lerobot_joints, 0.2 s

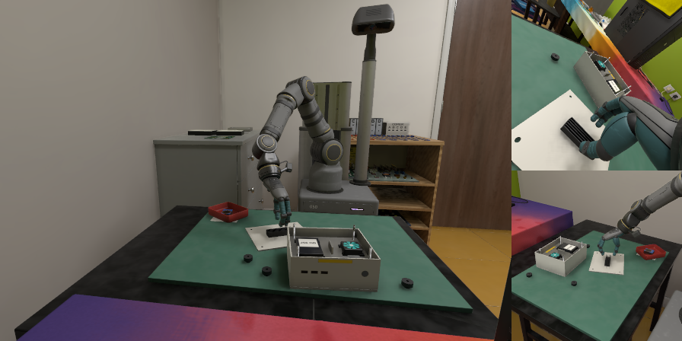R joints 62 24 34 111 35 33 -86, 471 -138 721, 0 1 -100, 89 45 0, 34, tips 13 16 104, 20 63 105, 5 63 105. Torso joints 337. Base. Camera 1182 -65 1010, -96 -19 -21, -20 98 0
{"j1.pos": 61.5, "j2.pos": 24.5, "j3.pos": 34.1, "j4.pos": 111.1, "j5.pos": 34.5, "j6.pos": 33.0, "j7.pos": -85.6, "grip.pos": 43, "thumb_x.pos": 12.7, "thumb_y.pos": 15.9, "thumb_z.pos": 104.4, "index_x.pos": 19.9, "index_y.pos": 62.8, "index_z.pos": 105.1, "middle_x.pos": 5.3, "middle_y.pos": 63.0, "middle_z.pos": 105.1, "t1.pos": 337.1, "forward.pos": 0.0, "left.pos": 0.0, "turn_left.pos": 0.0}

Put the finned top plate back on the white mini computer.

{"j1.pos": 61.5, "j2.pos": 24.9, "j3.pos": 34.1, "j4.pos": 111.1, "j5.pos": 34.4, "j6.pos": 32.7, "j7.pos": -85.9, "grip.pos": 42, "thumb_x.pos": 12.8, "thumb_y.pos": 16.4, "thumb_z.pos": 104.4, "index_x.pos": 19.8, "index_y.pos": 62.0, "index_z.pos": 105.0, "middle_x.pos": 5.2, "middle_y.pos": 62.8, "middle_z.pos": 105.1, "t1.pos": 337.1, "forward.pos": 0.0, "left.pos": -0.1, "turn_left.pos": 0.0}
